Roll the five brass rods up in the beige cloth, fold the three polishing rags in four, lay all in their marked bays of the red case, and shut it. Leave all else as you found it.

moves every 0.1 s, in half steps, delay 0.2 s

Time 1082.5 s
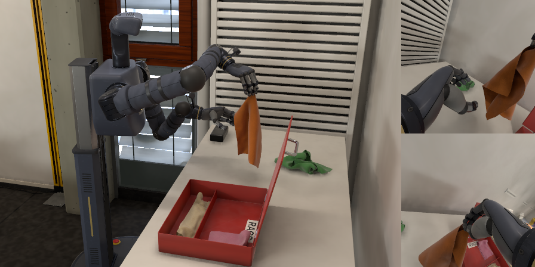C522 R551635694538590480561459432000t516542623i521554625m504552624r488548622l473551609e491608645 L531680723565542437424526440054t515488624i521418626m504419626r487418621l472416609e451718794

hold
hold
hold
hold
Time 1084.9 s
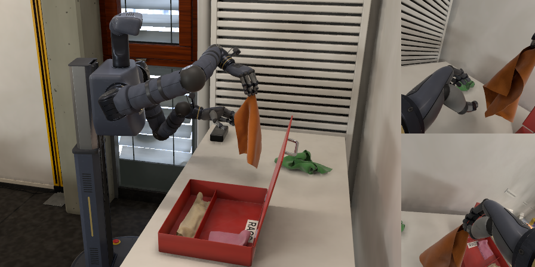C522 R551635694538590480561459432000t516542623i521554625m504552624r488548622l473551609e491608645 L531680723565542437424526440054t515488624i521418626m504419626r487418621l472416609e451718794

hold
hold
hold
hold
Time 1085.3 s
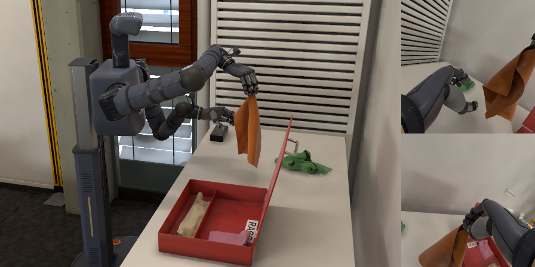C522 R551635694538590480561459432000t516542623i521554625m504552624r488548622l473551609e491608645 L531680723565542437424526440054t515488624i521418626m504419626r487418621l472416609e451718794

hold
R500498500501504502500e498492504
R500498500503508501500e496486509 L499498498497496499500
R499500503503512501500e496480516 L501496497497494499500e507500492
R498500501503514501500e494474522 L502494496497492499500e515496494
R500500500503516501500e492474523 L502494496496492498500e515496494
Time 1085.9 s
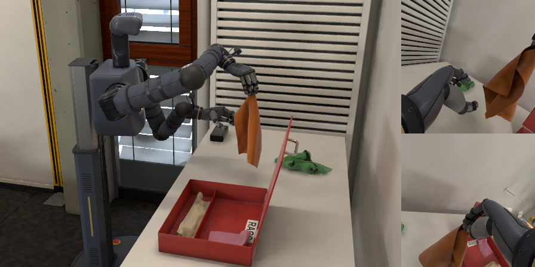C522 R551635694537591480559460429000t516542623i521554625m504552624r488548622l473551609e491607646 L531680723566542437425526439054t515488624i521418626m504419626r487418621l472416609e451718793

R501500502503516501500e493476525 L502494496496492498500e514496492
R501498502503516501500e494478526 L502494496496492498500e516496491
R500498500503516501500e493480525 L504494495496490498500e516494491
R500500500503518501500e495482524 L504494495497490499500e516494491
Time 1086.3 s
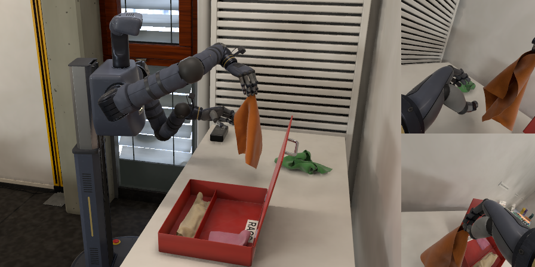C522 R551635694534591478550462422000t516542623i521554625m504552624r488548622l473551609e489602651 L532679722570539440429525434054t515488624i521418626m504419626r487418621l472416609e454717792

R500498500503518501500e494482526 L502494496497492499500e515494489
R500498500503516501500e493484525 L501496495496492498500
R501498502503516501500e495488524 L502496496496492498500
R500500500504516500500e495488524 L502494496497492499500
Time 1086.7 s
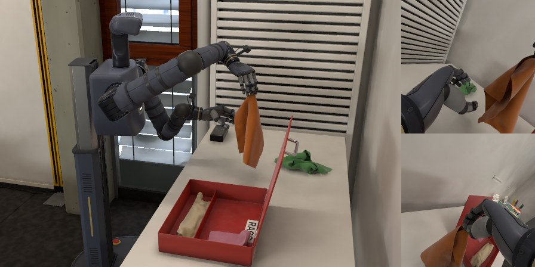C522 R551635694530592475540464415000t516542623i521554625m504552624r488548622l473551609e488597657 L533677722574537444434524429054t515488624i521418626m504419626r487418621l472416609e457716790

R500500500504516500500e493486525 L501494495497492499500
R502500499503516501500e494488526 L501494495496490498500
R500500500503516501500e497490527 L502494496496490498500
R500498500503516501500e496490525 L504494495498492497500
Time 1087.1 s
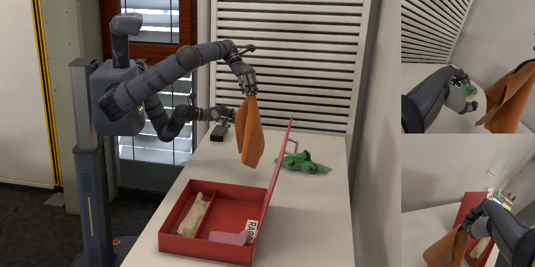C522 R551635694527593474529467410000t516542623i521554625m504552624r488548622l473551609e487594662 L533676721578535448439523424054t515488624i521418626m504419626r487418621l472416609e458716785

R501498502503516501500e495492528 L504494495496492498500
R500500500503516501500e495494528 L502494496496492498500
R500500500503516501500e494494526 L502494496497492499500
R500498500503516501500e495494528 L502494496497492499500
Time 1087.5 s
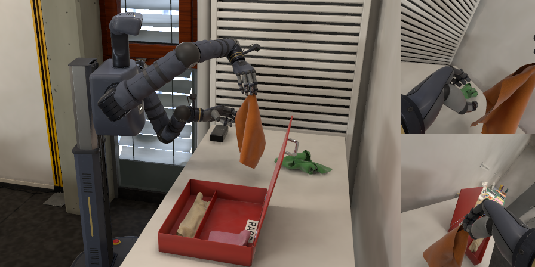C522 R551635694523593473517469407000t516542623i521554625m504552624r488548622l473551609e486592668 L534675720582532453445522419054t515488624i521418626m504419626r487418621l472416609e458716781

R500498500503516501500e497496527 L502494496496490498500
R500500500503516501500e497498527 L501496495496490498500
R500500500502516499500e495498528 L503496494496492498500
R500498500502514499500 L502496496497494499500
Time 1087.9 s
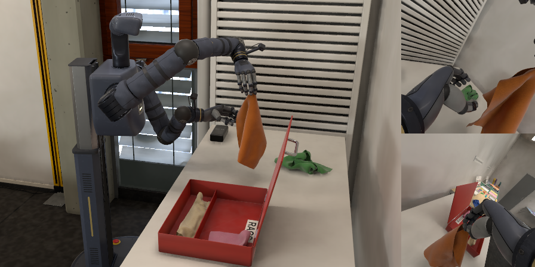C522 R551635694519594473506471404000t516542623i521554625m504552624r488548622l473551609e485591674 L535673719586529458451521415054t515488624i521418626m504419626r487418621l472416609e458716776

R501498502502510499500e497500515 L502496499499496498500
hold
hold
hold
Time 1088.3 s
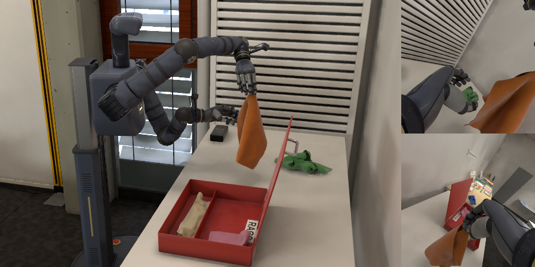C522 R551635694517595472496473404000t516542623i521554625m504552624r488548622l473551609e485591679 L536672719588527462456520413054t515488624i521418626m504419626r487418621l472416609e459715773

hold
hold
hold
hold
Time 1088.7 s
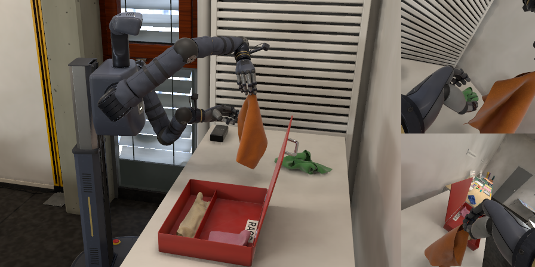C522 R551635695517595472495473404000t516542623i521554625m504552624r488548622l473551609e484591679 L536672719588527462456520413054t515488624i521418626m504419626r487418621l472416609e459715773

hold
hold
hold
hold
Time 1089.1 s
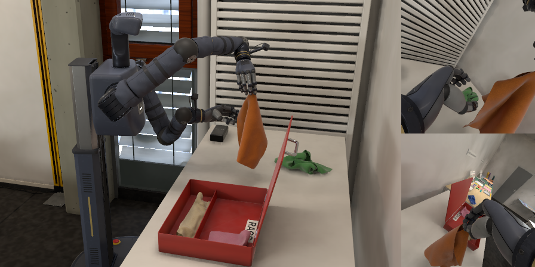C522 R551635695517595472495473404000t516542623i521554625m504552624r488548622l473551609e484591679 L536672719588527462456520413054t515488624i521418626m504419626r487418621l472416609e459715773

hold
hold
hold
hold
hold
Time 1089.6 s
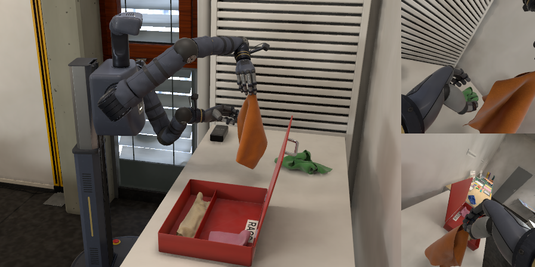C522 R551635695517595472495473404000t516542623i521554625m504552624r488548622l473551609e484591679 L536672719588527462456520413054t515488624i521418626m504419626r487418621l472416609e459715773

hold
L506500499
L511498499
L515496498e518492499
L519496496e527488503
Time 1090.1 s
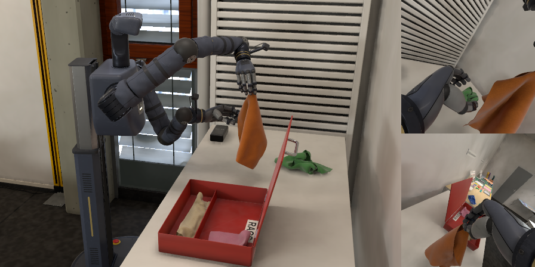C522 R551635695517595472495472404000t516542623i521554625m504552624r488548622l473551609e484591679 L537672719588527462456520413054t515488624i521418626m504419626r487418621l472416609e459715773

L519498496e529486506
L517498497e526486506
L513498495e518490499
L510498490e509494492
